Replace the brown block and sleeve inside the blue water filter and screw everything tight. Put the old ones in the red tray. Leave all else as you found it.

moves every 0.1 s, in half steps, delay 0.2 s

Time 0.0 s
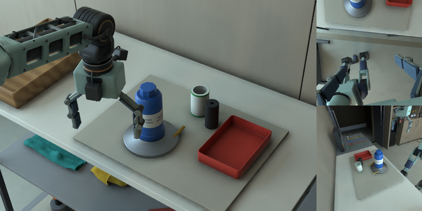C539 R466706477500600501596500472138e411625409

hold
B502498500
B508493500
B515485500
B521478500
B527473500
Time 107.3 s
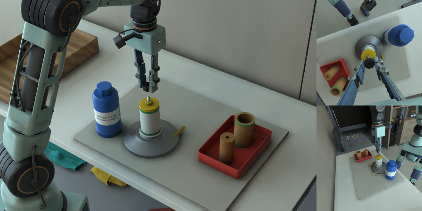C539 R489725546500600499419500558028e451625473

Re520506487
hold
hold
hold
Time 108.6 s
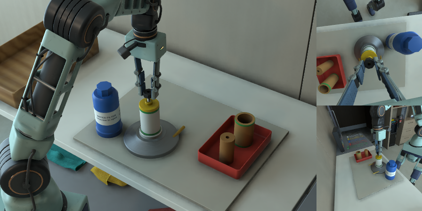C539 R489730546500600500412500547028e459628470

R500510500
R500508500
hold
hold
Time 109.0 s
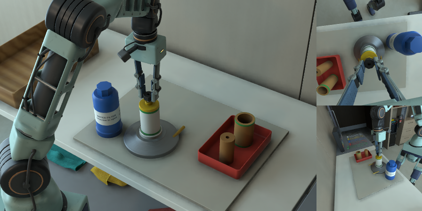C539 R489732546500600500412500547028e459628471

R500502502500548500500
R502502502500596500500
R502502502498610500500
R502502502498612500500
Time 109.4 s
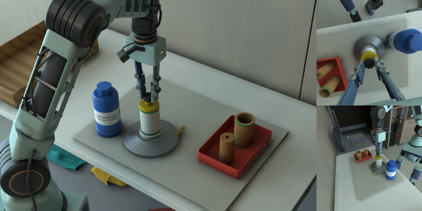C539 R489732546500600500426500567028e457627472

R502502502498614500500
R502502500498612500500
R502502500498612500500
R502504500498614500500
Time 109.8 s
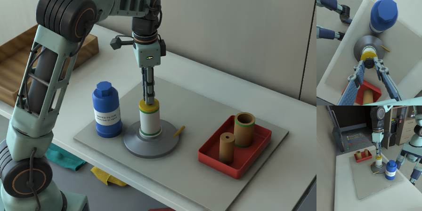C539 R489732546500600501502499600028e453626474

R502504500496612500500
R502504500496612500500
R500504500496614500500
R500504500496612500500
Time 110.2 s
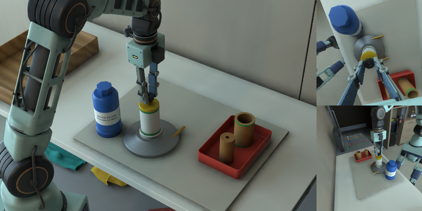C539 R489732546500600501577499564028e449625476

R500504500496616500500
R500504500496612502500
R500504500498612500500e498502508
R500504500498612500500
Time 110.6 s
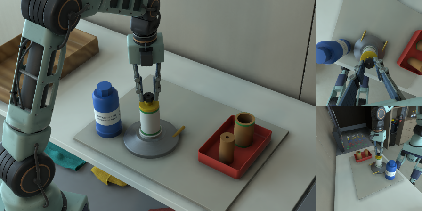C539 R489732546501600501599500484029e446625479

R500504500498610500500
R500504500498614500500
R500504500498612500500
R500504500498612500500
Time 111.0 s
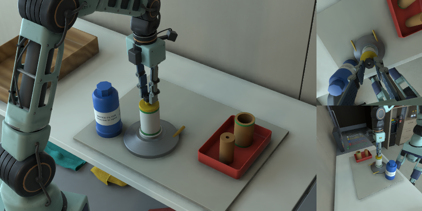C539 R489732546500600501561500421028e445625479

R500504500498612500500
R500504500496612500500
R500504500496612502500
R500504502496614502500
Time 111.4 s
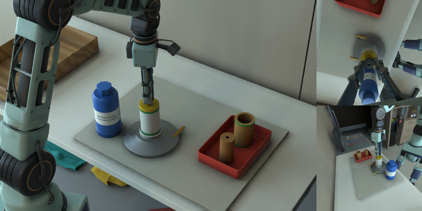C539 R489732546501600501480501402028e442625481

R500504502496612500500
R500504502498612500500
R500504502498614500500
R500504502498610500500
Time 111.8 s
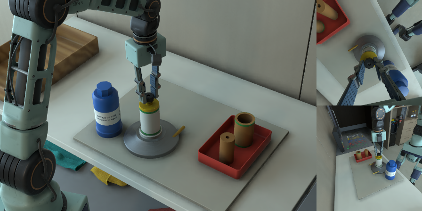C539 R489732546501600501413501450029e440625483

R500504502498586502500
R500504502498560502500
R500504502498548500500
R500504502498546500500
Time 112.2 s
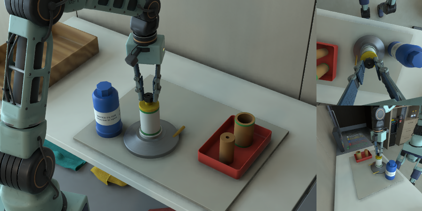C539 R489732546501600501405500530028e437625485

R500504502498542502500e491504514
R500504502498524500500
hold
hold
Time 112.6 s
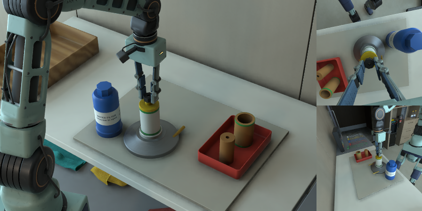C539 R489732546500600500418500558028e435625487

R500500500500500500500
hold
hold
hold
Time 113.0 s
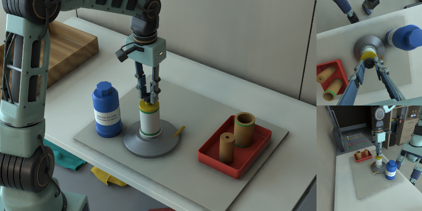C539 R489732546500600500419500559028e435625487

R500500502500500500513
hold
hold
hold
R500500498500494500500
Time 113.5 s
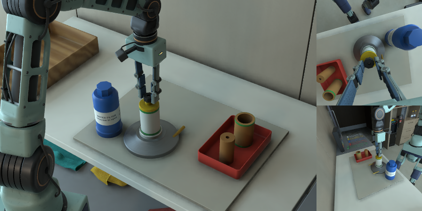C539 R489732546500600500419500559039e435625487

R500500498500454500500
R500500500500408502500
R500500500500388502500
R500502500500382500500
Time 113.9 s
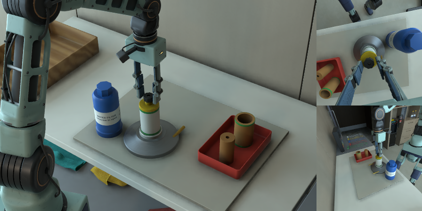C539 R489732546500600500407500538042e436625486

R500500500502384500500
R500500500502382502500
R500500500502384502500
R500500500500382500500
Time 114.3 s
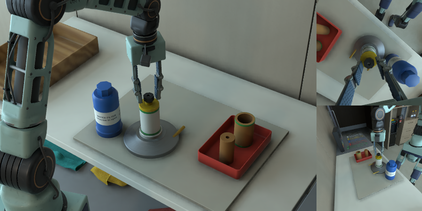C539 R489732546500600500412500452042e439625484

R500500500500384500500
R500500500502384502500
R500500500502382502500
R500500500500382500500
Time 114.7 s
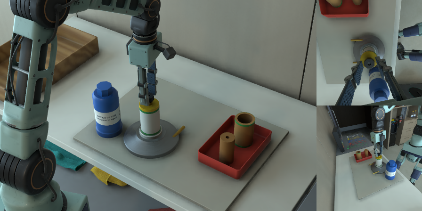C539 R489733546501600500472500404042e441625483

R500500500500382500500
R500500500502384502500
R502500498502386502500
R500500498500384500500
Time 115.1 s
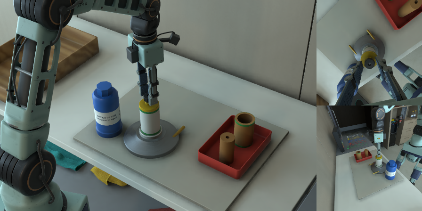C539 R489733546500600500567500426042e444625481

R498500500500384500500
R500500500500380502500
R502500500502384502500
R500500502502382502500e518502487
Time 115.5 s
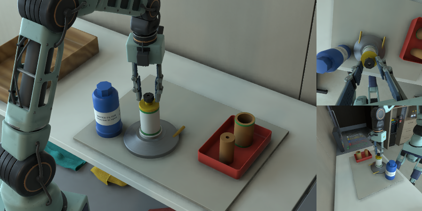C539 R489733546500600500600500505042e446625479

R498500500502382500500
R500500500502382500500
R500500500500382500500
R502500500500380500500
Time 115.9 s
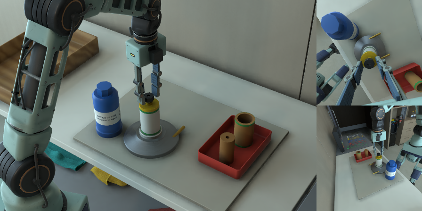C539 R489733546500600500558500581042e449626477

R500500500502382502500
R500498500502382502500
R500500500502382500500
R500500500502388500500
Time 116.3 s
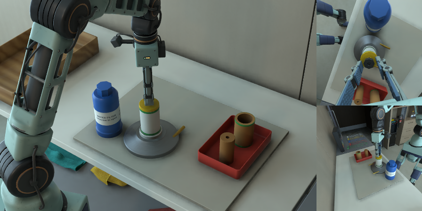C539 R489733546500600500473500596042e453626475

R500500500500428500500
R500500500500472500500
hold
hold
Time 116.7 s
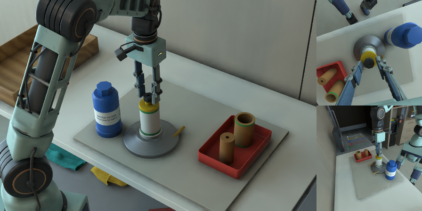C539 R489733546500600500419500559042e455627473

R500500500500500500460
R500500500500500500460
R500500500500500500460
hold
